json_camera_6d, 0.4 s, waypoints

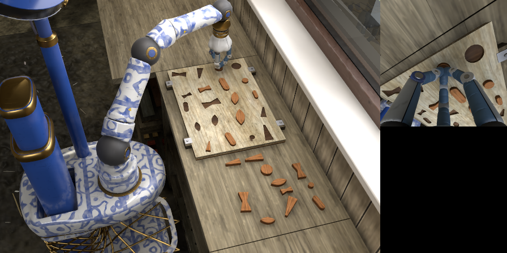R 115 -248 1693, 1 65 76, 69 54 -48, 0, tips 0 -7 147, 5 3 147, -7 4 146. Base. Camera 1943, 0 -66 -75
{"arm": {"position": [0.115, -0.248, 1.693], "rotation": [0.723, -0.529, 0.444, 0.691, 0.543, -0.478], "gripper": 0.000, "thumb": [0.000, -0.007, 0.147], "index": [0.005, 0.003, 0.147], "middle": [-0.007, 0.004, 0.146]}, "base": [0.000, 0.000, 0.000]}

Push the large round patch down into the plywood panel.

{"arm": {"position": [0.116, -0.239, 1.700], "rotation": [0.724, -0.517, 0.457, 0.690, 0.542, -0.480], "gripper": 0.006, "thumb": [0.000, 0.004, 0.139], "index": [-0.010, -0.006, 0.135], "middle": [0.008, -0.005, 0.136]}, "base": [0.000, 0.000, -0.001]}
